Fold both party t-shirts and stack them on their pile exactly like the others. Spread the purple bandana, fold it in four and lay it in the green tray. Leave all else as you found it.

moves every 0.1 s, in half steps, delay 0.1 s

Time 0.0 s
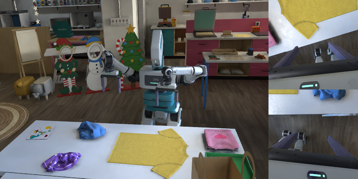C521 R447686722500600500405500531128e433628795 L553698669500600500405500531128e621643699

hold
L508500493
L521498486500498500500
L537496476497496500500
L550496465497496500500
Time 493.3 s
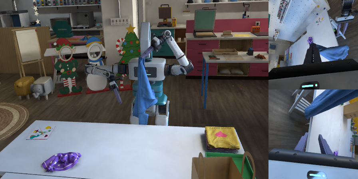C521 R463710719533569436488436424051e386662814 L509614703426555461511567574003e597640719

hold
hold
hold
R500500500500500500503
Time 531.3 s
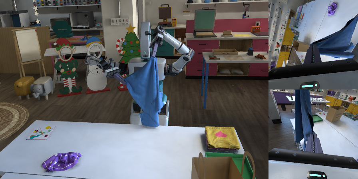C521 R478658693568543440434500425004e394637797 L530608678477557421459568561003e602618732

R483472528503496510500 L514508518501514498500
R488474521500496513500 L515508517501514498500
R489476517496496515500 L512508514501514498500
R490480515494494518500 L510508513502512501500
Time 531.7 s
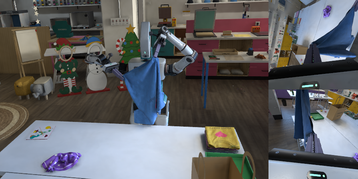C521 R474652698565549442436495423004e394635801 L533609682470557424467568565003e608621732

R490482513492494519500 L510508513502510501500
R491480511492494519500 L510510513501510498500
R491480511494494518500 L510510513500510497500
R493482512494494518500e508482509 L509510512501510498500
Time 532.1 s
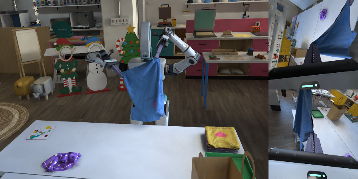C521 R472648701560555442441482421004e395632802 L535611685463558427472568568003e613625732

R493484512492496517500e508482509 L509510512501510498500
R493482509492496517500e507484508 L509510512500510500500
R493482509492494519500 L507510513500510500500
R494482508492494519500 L510512510501510498500
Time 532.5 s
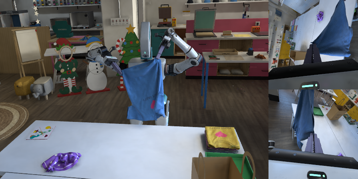C521 R471644703555559441447470420004e397629804 L537614687458558430478568570003e617628733

R495480506492496517500 L509512512501510498500
R495482506492496517500 L507510511500510500500
R497482508492494519500 L507510511500510500500
R499480507494494518500 L510512510501512498500
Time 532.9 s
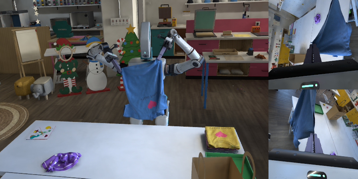C521 R469640705549563440456458421004e398625804 L539616690453559434484568572003e621631733

R499480504494496518500 L510514510501512498500
R499482504494496518500e508492493 L507512511501514498500
R501480506491494518500e506494492 L506512512501516498500
R498480503491494518500 L507514511500516500500
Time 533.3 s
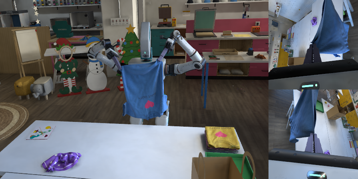C521 R469636706542567438465449421004e401622803 L541619692447560439492568573003e625635734

R499480504492496517500 L507516511500516500500
R502480504494496518500 L507516511501516498500
R500480503494494518500 L505516509501516498500
R498482503494494518500e507494488 L505514509501514498500
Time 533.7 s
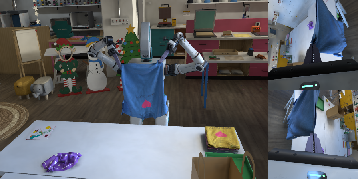C521 R469631707535568436476440423004e403619803 L542622695441560446501567574003e629640734

R499482504492496517500 L505514509501514498500
R499484502493496515500 L507514508500512500500
R502488501494496511500 L506512505500510500500
R502492501497498508500 L502508504501508498500
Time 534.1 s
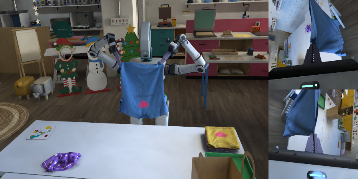C521 R469627708529569434487434426004e405617801 L544626696436560453509567574003e632644735

R500494500
hold
R500500500
hold
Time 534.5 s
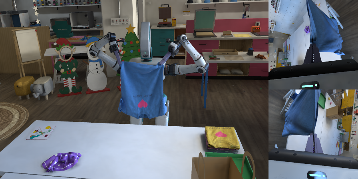C521 R469626708528569433489433426004e406616801 L544626697435561455511567574003e632645735

hold
hold
L502500501
hold
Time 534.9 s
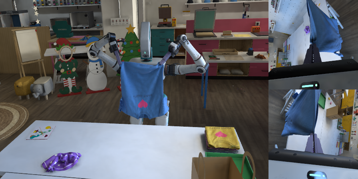C521 R469626708528569433489433426004e406616801 L544626697435561455511567574003e632645735

hold
hold
hold
hold
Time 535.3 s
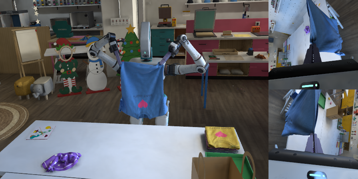C521 R469626708528569433489433426004e406616801 L544626697435561455511567574003e633645735

hold
hold
hold
hold
hold
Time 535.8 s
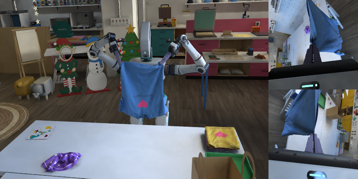C521 R469626708528569433489433426004e406616801 L544626697435561455511567574003e633645735

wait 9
R502502507503500500500 L503502505503500500500
R507502513508500499500 L509502512508500499500
R514504521513502500500 L515504517513502500500e505496507
R517506526517502498500 L518506522517502498500e507496508
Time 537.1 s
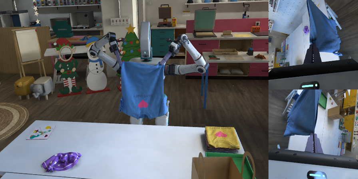C521 R470627710528572436488437424004e406616801 L545627698435563457512563576003e633645736

R519508530520502498500 L520508526520502498500e503494505
R518508535522502497500e512496479 L521508529521502496500
R522508537522502497500 L523508528522502497500
R521508534522502497500 L524508531522504497500
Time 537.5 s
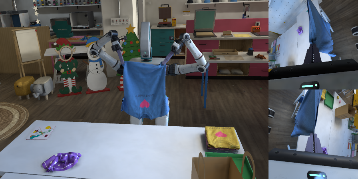C521 R475629717529580447486449415004e409613798 L550628704436570468514551585003e634644737

R523508536522502497500 L524508531522504497500
R522508537522502497500 L524508531522502497500
R520508536522502497500 L523508528524502496500
R521506534522502497500 L523506528522502497500
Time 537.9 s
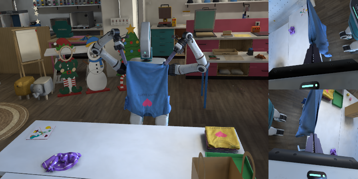C521 R480630725530587461483465408004e413611795 L555630711437575482517535592003e634644737

R523508536522502497500e516488492 L522508530522502497500
R522508537524502496500e515488494 L524508531522502497500
R522506537524502496500 L524506531522504497500
R520506536522502497500e512500481 L522506530522504497500
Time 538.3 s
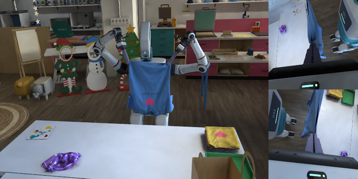C521 R485632733532592476481482404004e416609793 L561632718438578497519519596003e635644738

R520506533520502498500e508506476 L522506527522502497500
R518504529520502498500 L519504525520502498500
R513502523514500498500 L515502520514502498500e508498509
R510502516510500497500 L510502513510502497500e512496514
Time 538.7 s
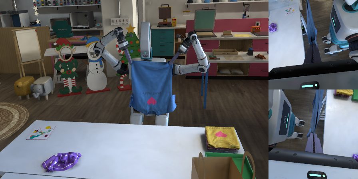C521 R489633740533594490479497402004e418609789 L565633723439579510521503598003e636645739

R505502509506500499500 L505502507506500499500
L500500503
hold
hold
